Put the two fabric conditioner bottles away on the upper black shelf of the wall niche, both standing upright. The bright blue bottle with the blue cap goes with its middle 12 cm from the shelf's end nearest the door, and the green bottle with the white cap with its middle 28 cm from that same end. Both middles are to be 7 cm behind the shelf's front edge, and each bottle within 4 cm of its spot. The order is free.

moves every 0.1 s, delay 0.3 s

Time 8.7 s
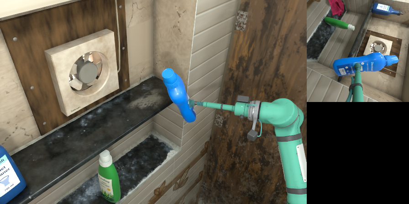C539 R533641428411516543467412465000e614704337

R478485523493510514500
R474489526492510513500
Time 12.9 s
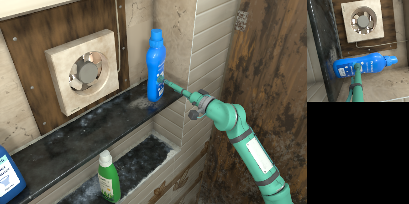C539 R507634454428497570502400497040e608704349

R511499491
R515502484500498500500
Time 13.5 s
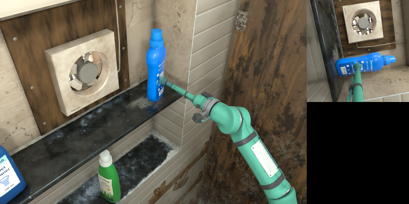C539 R510635451428497569502400497040e612703344

R495528477498484497500
R493530476498483497500
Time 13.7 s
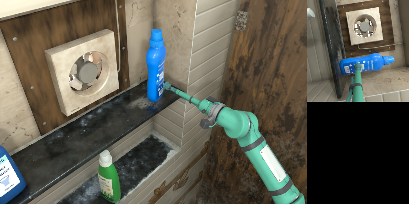C539 R513638444424498565501400498040e617704339

R491533477498482497500
R489535477499482497500
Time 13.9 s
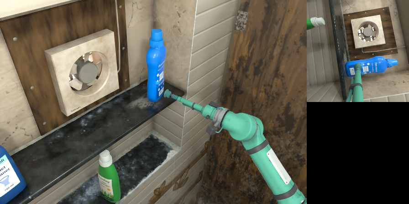C539 R513644439418500557499400499040e619704335

R488536479499482497500
R488537479499481498500
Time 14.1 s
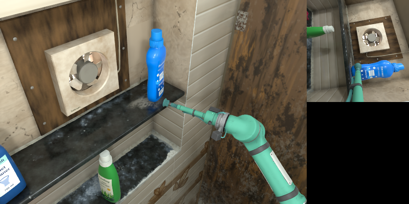C539 R512651434412503547497400501040e620705332

R487540481499481498500
R486542481499481499500
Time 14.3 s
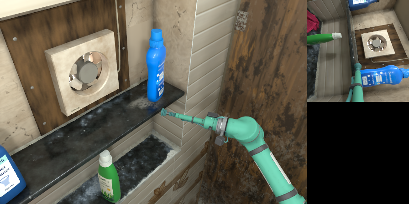C539 R509659429406505534495400501040e620706331

R486543480499481500500
R486545479499482500500
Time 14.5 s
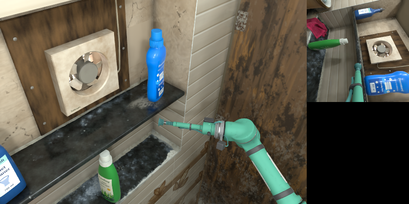C539 R507665425403506525494400501040e619706331

R486545479500483500500
R487545479500483500500
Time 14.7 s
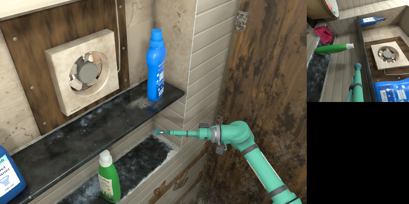C539 R503677420401507508493400501040e618706333

R487546480499484501500
R487546480499485502500
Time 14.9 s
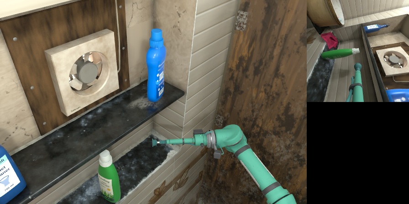C539 R500687415400507494493400500040e616706336

R487546479500485502500
R486545480500486502500
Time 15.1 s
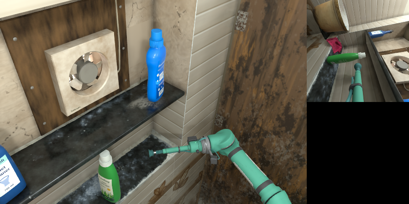C539 R497697410402506482494400499040e615707339

R483540484500487502500
R481533488500489501500
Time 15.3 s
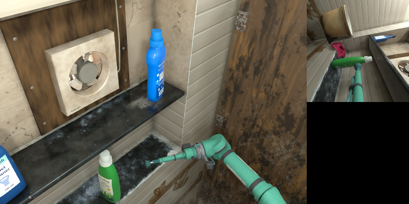C539 R494707406404504471496400500040e613707344

R481523496500493501500
R483511501
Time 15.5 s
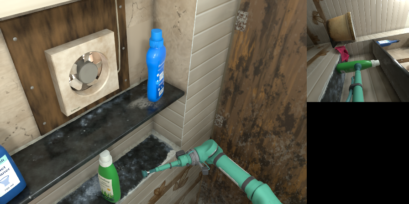C539 R491717402408503461497400499040e610708349

R490503502500499500500
hold
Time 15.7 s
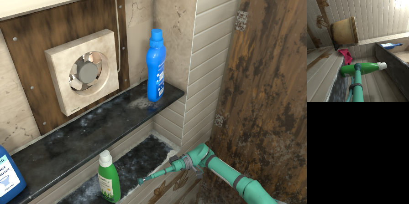C539 R486725399411502454499400499040e606709354

hold
hold
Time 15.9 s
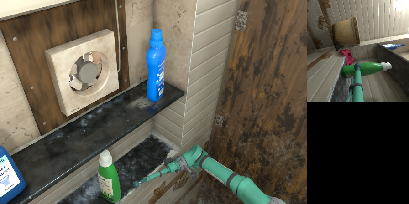C539 R482728399413501451499400499040e603710358

R501499500
hold
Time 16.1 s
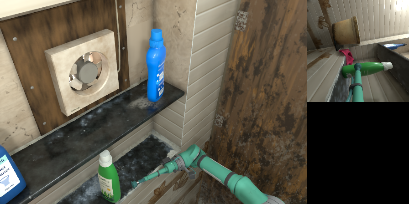C539 R481728399413501451499400499040e602710359

R502499499
R503498498
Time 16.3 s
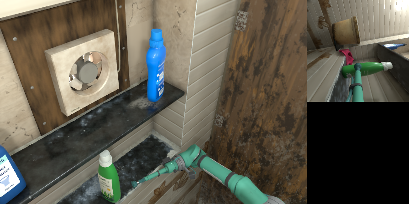C539 R481728399413501451499400499040e602710359

hold
hold
hold
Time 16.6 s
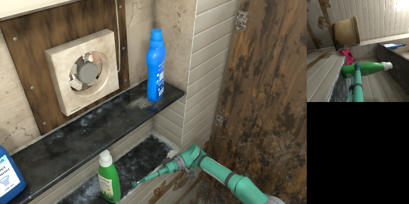C539 R481728399413501451499400499040e602710359

R495499506500499500460
R489499512499499501500
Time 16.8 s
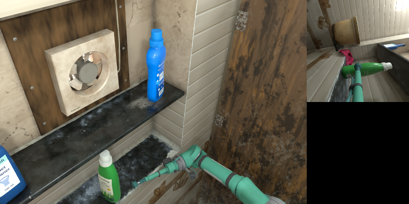C539 R482728399413501451499400499040e603710358

R484501517499499502500
R481500518500499502500
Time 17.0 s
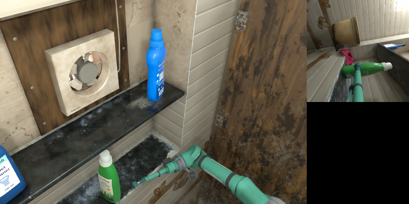C539 R482728399413501451499400499040e603710358

R478499512500499501500
R478499504
